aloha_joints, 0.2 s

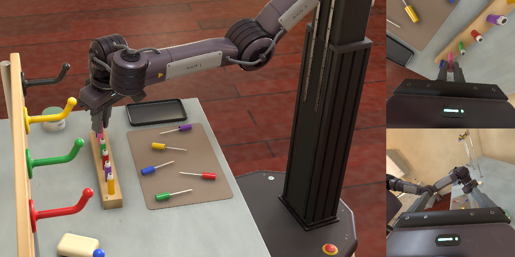R joints 40 62 -37 97 -45 53 -108, 509 -146 1136, 6 100 -7, 92 -8 -39, 110. L joints 42 -4 9 53 -81 -88 16, 610 114 871, 9 -18 -98, 88 48 -1, 14. Torso joints 771. Camera 924 1292 1724, -34 -74 -58, -91 40 3
[0.734, -0.071, 0.150, 0.926, -1.415, -1.529, 0.273, 0.13, 0.690, 1.086, -0.653, 1.690, -0.791, 0.917, -1.891, 1.00, 0.771]

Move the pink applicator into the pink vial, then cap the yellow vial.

[0.821, -0.080, 0.227, 0.758, -1.395, -1.585, -0.256, 0.00, 0.693, 1.085, -0.655, 1.687, -0.793, 0.917, -1.893, 1.00, 0.771]
